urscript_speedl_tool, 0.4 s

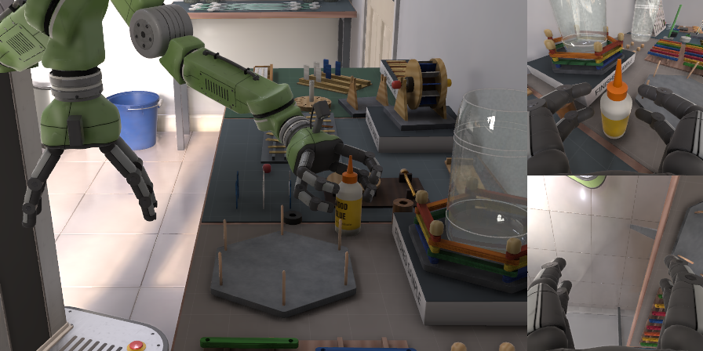R -223 374 792, 0 100 0, 99 0 11, 126, tips 18 -74 147, 18 74 147, -18 74 147, -18 -74 147. L 132 437 965, 47 31 -83, -87 -2 -50, 57, tips 19 35 136, 18 -37 137, -18 -37 137, -18 37 138. Base. Camera 503, 0 39 92, 100 1 0

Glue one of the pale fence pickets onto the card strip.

speedl(in_tool([0.000, 0.000, 0.000, 0.00, 0.00, 0.00]), a=5) # right
rq_move(0) # right
set_thumb([0.000, 0.000, 0.000]) # right
set_index([0.000, 0.000, 0.000]) # right
set_middle([0.000, 0.000, 0.000]) # right
set_ring([0.000, 0.000, 0.000]) # right
speedl(in_tool([0.011, -0.001, -0.094, 0.00, 0.00, 0.00]), a=5) # left
rq_move(137) # left
set_thumb([0.000, 0.003, 0.001]) # left
set_index([0.000, 0.000, 0.000]) # left
set_middle([0.000, 0.000, 0.000]) # left
set_ring([0.000, 0.000, 0.000]) # left
set_base([0.000, 0.000, 0.000])
